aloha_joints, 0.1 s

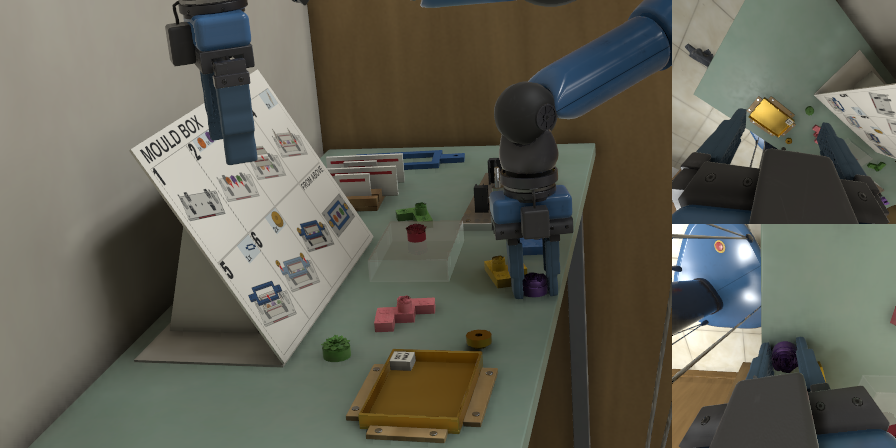R joints -18 -24 101 0 -77 -57, 259 -156 12, 0 0 -100, 96 -26 0, 32. L joints -19 44 66 0 -110 19, 637 22 307, 0 0 -100, 0 -100 0, 94. Torso joints 845. Base. Camera 771 1067 565, -20 -93 -32, -96 24 -10
[-0.335, 0.772, 1.153, 0.000, -1.925, 0.335, 1.00, -0.316, -0.418, 1.764, 0.004, -1.347, -0.990, 0.34, 0.845, 0.000, 0.000, 0.000]

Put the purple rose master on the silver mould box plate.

[-0.335, 0.772, 1.154, 0.000, -1.926, 0.335, 1.00, -0.316, -0.424, 1.794, 0.004, -1.370, -0.990, 0.31, 0.845, 0.000, 0.000, 0.000]
